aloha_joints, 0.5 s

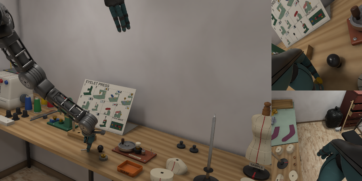R joints 121 11 -99 78 -85 97 -34, 578 12 726, 25 40 -88, 28 -90 -33, 96, tips 15 -12 123, 21 106 124, 4 106 125, -13 107 122. L joints 18 20 -42 52 -2 -79 113, 425 361 25, -17 2 -98, -11 -99 0, 5, tips 15 -33 125, 15 -62 125, 6 -43 74, -10 -40 66. Torso joints 615. Base. Camera 543 -1082 784, 8 96 -28, 100 -8 3
[0.319, 0.341, -0.728, 0.912, -0.041, -1.387, 1.973, 0.05, 0.015, -0.033, 0.125, 0.015, -0.062, 0.125, 0.006, -0.043, 0.074, -0.010, -0.040, 0.066, 2.120, 0.197, -1.720, 1.365, -1.482, 1.694, -0.591, 1.00, 0.015, -0.012, 0.123, 0.021, 0.106, 0.124, 0.004, 0.106, 0.125, -0.013, 0.107, 0.122, 0.615, 0.000, 0.000, 0.000]

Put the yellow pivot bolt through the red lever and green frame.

[0.295, 0.375, -0.715, 1.006, -0.032, -1.442, 1.961, 0.00, 0.015, -0.037, 0.123, 0.015, -0.058, 0.124, 0.006, -0.044, 0.069, -0.010, -0.040, 0.060, 2.120, 0.197, -1.720, 1.365, -1.482, 1.694, -0.591, 1.00, 0.015, -0.012, 0.123, 0.021, 0.106, 0.124, 0.004, 0.106, 0.125, -0.013, 0.107, 0.122, 0.615, 0.000, 0.000, 0.000]
